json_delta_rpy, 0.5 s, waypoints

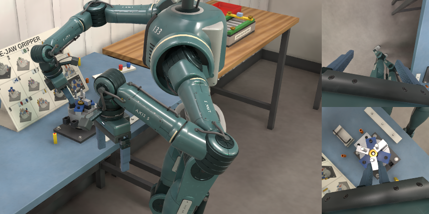R 431 -80 135, -37 -18 -91, -42 91 0, 15. L 232 420 238, -1 -1 -100, 58 -82 0, 110. Base. Camera 128 1432 945, -2 -87 -48, -100 0 3

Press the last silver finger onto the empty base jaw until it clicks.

{"right": {"position": {"x": 0.0, "y": 0.0, "z": -8.0}, "rotation": {"roll": 0.2, "pitch": -0.5, "yaw": -0.6}, "grip": 0.07}, "left": {"position": {"x": 0.3, "y": 0.2, "z": -0.5}}, "base": {"forward": -0.6, "left": 0.0, "turn_left": 0.0}}
